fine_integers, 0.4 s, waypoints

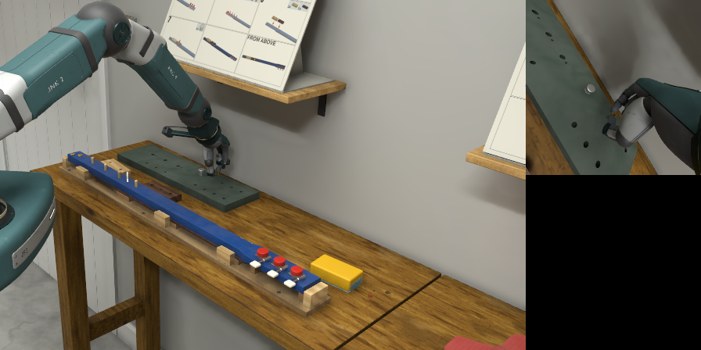R 414 617 912, 9 0 -100, 41 91 4, 1, tips 18 34 106, 19 56 108, 7 45 64. Base. Camera 486 -856 1547, 3 92 -39, 100 -1 5
41408,61744,91165,6459,29802,250,111,1783,3434,10619,1854,5623,10776,674,4467,6444,0,0,0

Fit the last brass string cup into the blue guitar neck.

31900,63503,92236,4469,30141,352,0,1796,3663,10488,1916,5402,10673,674,4446,6589,6,0,-3
